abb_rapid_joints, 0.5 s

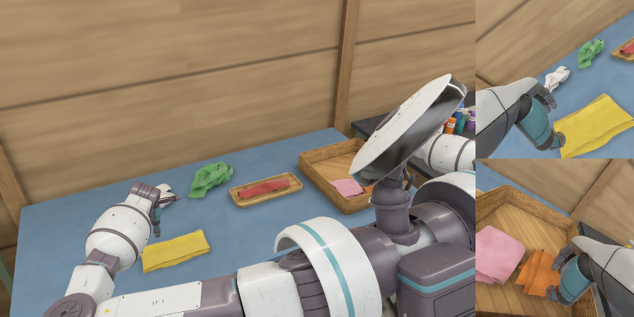R joints 60 74 -49 93 55 -54 39, 711 -587 877, -5 1 -100, 96 -26 -5, 39, tips 22 29 153, 30 88 155, 6 88 155. L joints 76 73 -59 108 57 -59 39, 718 432 972, 1 0 -100, -100 0 -1, 59, tips 21 -18 153, 30 -98 155, 6 -98 155. Torso joints 484. Base. Camera -343 499 1898, 78 -29 -55, -38 -93 -4
T_ROB_R: MoveAbsJ [60.3,73.5,-48.5,93.3,55.1,-53.5,39.0], vmax, fine, tool0;
T_ROB_R: g_MoveTo 38.7;
T_ROB_R: Set_thumb [21.5,28.7,153.2];
T_ROB_R: Set_index [29.6,87.7,154.9];
T_ROB_R: Set_middle [5.8,87.9,154.7];
T_ROB_L: MoveAbsJ [76.0,72.5,-58.6,107.6,56.8,-58.7,38.8], vmax, fine, tool0;
T_ROB_L: g_MoveTo 59.4;
T_ROB_L: Set_thumb [21.3,-18.3,153.3];
T_ROB_L: Set_index [29.8,-97.9,154.6];
T_ROB_L: Set_middle [5.9,-98.2,154.8];
Set_torso [484.5];
Set_base [0.0,0.0,0.0];

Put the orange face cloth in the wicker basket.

T_ROB_R: MoveAbsJ [60.8,72.3,-49.0,97.1,43.2,-64.4,62.5], vmax, fine, tool0;
T_ROB_R: g_MoveTo 42.1;
T_ROB_R: Set_thumb [21.7,27.5,153.2];
T_ROB_R: Set_index [29.6,89.1,154.8];
T_ROB_R: Set_middle [5.9,89.3,154.7];
T_ROB_L: MoveAbsJ [76.1,72.6,-58.6,107.7,56.9,-58.8,38.8], vmax, fine, tool0;
T_ROB_L: g_MoveTo 59.7;
T_ROB_L: Set_thumb [21.4,-18.0,153.3];
T_ROB_L: Set_index [29.8,-98.1,154.6];
T_ROB_L: Set_middle [5.9,-97.9,154.8];
Set_base [0.0,0.1,0.0];
